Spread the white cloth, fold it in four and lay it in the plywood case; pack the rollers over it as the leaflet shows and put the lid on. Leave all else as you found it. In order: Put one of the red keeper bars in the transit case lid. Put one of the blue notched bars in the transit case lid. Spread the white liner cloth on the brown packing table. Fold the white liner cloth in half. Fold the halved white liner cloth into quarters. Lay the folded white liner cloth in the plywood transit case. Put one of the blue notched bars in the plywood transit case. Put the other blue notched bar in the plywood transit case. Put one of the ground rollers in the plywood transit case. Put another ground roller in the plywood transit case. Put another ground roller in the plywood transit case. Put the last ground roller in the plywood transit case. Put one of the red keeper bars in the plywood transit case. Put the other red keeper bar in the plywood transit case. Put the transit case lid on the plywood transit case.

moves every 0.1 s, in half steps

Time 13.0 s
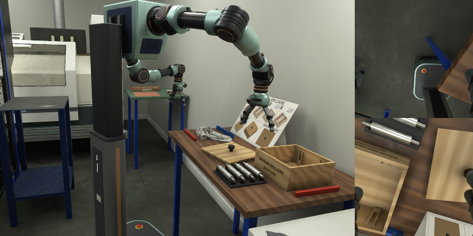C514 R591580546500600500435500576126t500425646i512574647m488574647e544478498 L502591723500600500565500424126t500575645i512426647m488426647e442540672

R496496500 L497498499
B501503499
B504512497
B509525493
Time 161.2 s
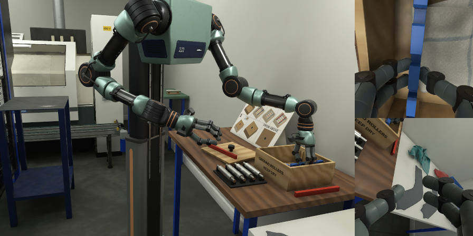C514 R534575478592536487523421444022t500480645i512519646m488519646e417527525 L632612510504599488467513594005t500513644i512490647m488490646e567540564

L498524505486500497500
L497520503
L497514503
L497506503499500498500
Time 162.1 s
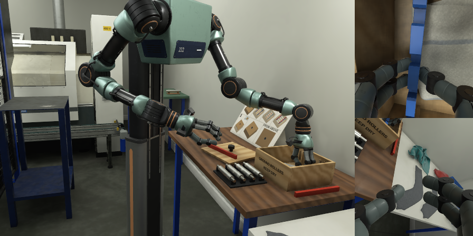C514 R534575478592536487523421444022t500480645i512519646m488519646e417527525 L632616511506598484467517593005t500513644i512490647m488490646e566541566

Lt500501500i500499500m500499500
Lt500502499i500498499m500498499
Lt500503500i500498499m500498499
Lt500503500
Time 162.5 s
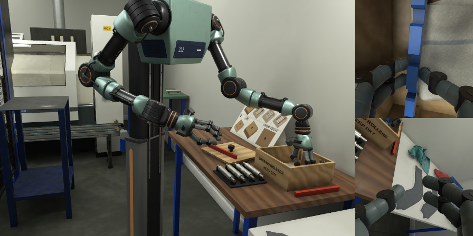C514 R534575478592536487523421444022t500480645i512519646m488519646e417527525 L631616511505599484467517593011t500515644i512487647m488486647e566541567

Li500498500m500498500
Lt500500501i500496500m500497500
Lt500500501
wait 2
L500462500
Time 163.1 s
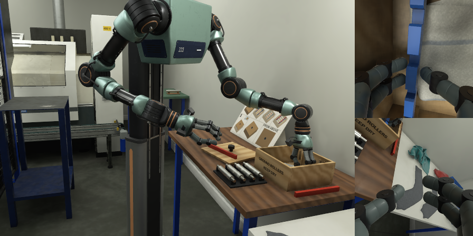C514 R534575478592536487523421444022t500480645i512519646m488519646e417527525 L631616511505599484467517593016t500517645i512484647m488483647e566542567

L497426503500498500500
L482408526503490503500t500501500
L463414555506482504500
L446436584507476506500
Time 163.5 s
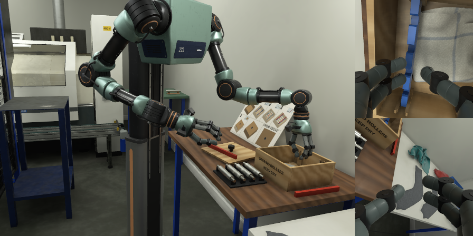C514 R534575478592536487523421443022t500480645i512519646m488519646e417527525 L628600516505599486461515591017t500517645i512483647m488483647e560545570

L435460606507470508500
L430480614510468509500
L427492619509466507500
L427502617508468505500
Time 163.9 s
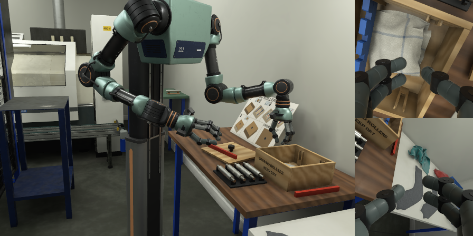C514 R534575478592536487523421444022t500480645i512519646m488519646e417527525 L614594539503600492441509580018t500518645i512483647m488483647e547552588

L426508615507468506500
L425510618508468505500
L428510615508468505500
L437508599506472504500
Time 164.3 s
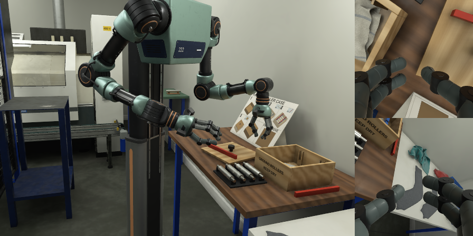C514 R534575478592536487523421444022t500480645i512519646m488519646e417527525 L599596563502600497424503565018t500518645i512483647m488483647e537551614

L447508582506478504500
L469504548503488503500
hold
L500500500500498500500
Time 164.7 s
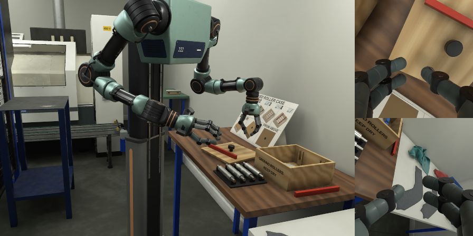C514 R534575478592536487523421444022t500480645i512519646m488519646e417527525 L591597575500600500417500556018t500518645i512483647m488483647e534545629

hold
hold
hold
B501501505
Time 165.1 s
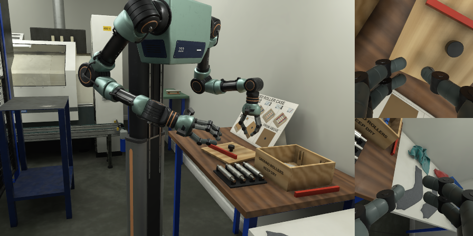C514 R534575478592536487523421444022t500480645i512519646m488519646e417527525 L591597575500600500417500556018t500518645i512483647m488483647e534545629

B504503515
B508505526
B511507536
B513508546
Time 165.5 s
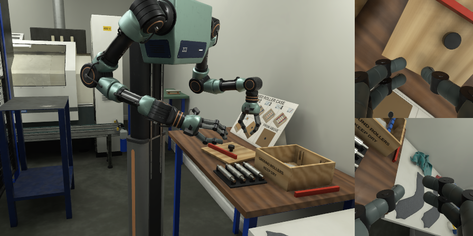C514 R542575481593536494527421445022t500480645i512519646m488519646e422527520 L593597582500600500413500550018t500518645i512483647m488483647e532545632

B515510556
B517512563
B519514569
B520515573
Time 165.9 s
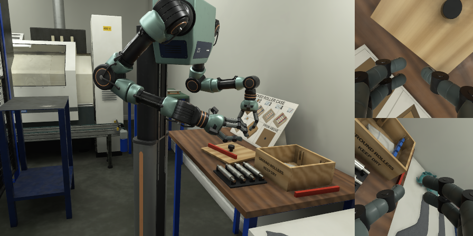C514 R564575493593536511536421451022t500480645i512519646m488519646e438527510 L595597601500600500406500533018t500518645i512483647m488483647e526545640

B521515577
B521515580
B522516584
B522516581
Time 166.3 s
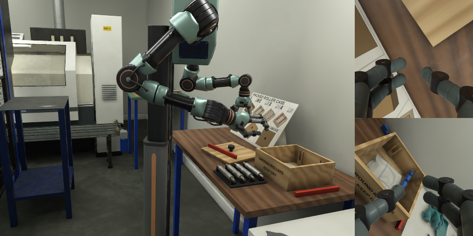C514 R587575514588536532547421461022t500480645i512519646m488519646e462527500 L592597626500600500401500510018t500518645i512483647m488483647e516545647

B521516578
B521515577
B519513569
B518512565
